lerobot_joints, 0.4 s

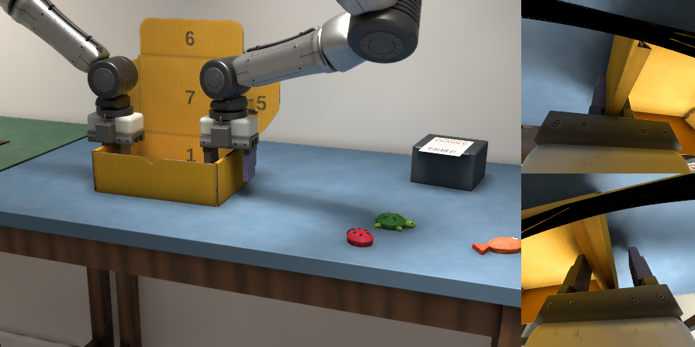R joints 48 27 -94 95 49 -74 75, 395 -90 42, -1 -3 -100, 2 -100 3, 60. L joints 66 29 -122 97 57 -54 87, 390 145 30, 0 1 -100, 2 -100 -1, 11. Torso joints 508. Base. Camera -712 -551 413, 90 33 -30, 34 -94 0
{"right_j1.pos": 48.4, "right_j2.pos": 26.7, "right_j3.pos": -94.2, "right_j4.pos": 94.8, "right_j5.pos": 49.2, "right_j6.pos": -74.4, "right_j7.pos": 75.3, "right_grip.pos": 64, "left_j1.pos": 66.1, "left_j2.pos": 28.6, "left_j3.pos": -122.1, "left_j4.pos": 97.1, "left_j5.pos": 57.2, "left_j6.pos": -53.6, "left_j7.pos": 87.0, "left_grip.pos": 12, "t1.pos": 507.7, "forward.pos": 0.0, "left.pos": 0.0, "turn_left.pos": 0.0}

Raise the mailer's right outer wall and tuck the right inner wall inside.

{"right_j1.pos": 49.2, "right_j2.pos": 24.9, "right_j3.pos": -96.2, "right_j4.pos": 93.2, "right_j5.pos": 47.8, "right_j6.pos": -80.4, "right_j7.pos": 76.9, "right_grip.pos": 11, "left_j1.pos": 65.7, "left_j2.pos": 28.4, "left_j3.pos": -122.0, "left_j4.pos": 96.7, "left_j5.pos": 56.9, "left_j6.pos": -53.1, "left_j7.pos": 87.1, "left_grip.pos": 8, "t1.pos": 507.4, "forward.pos": 0.0, "left.pos": -0.1, "turn_left.pos": 0.0}
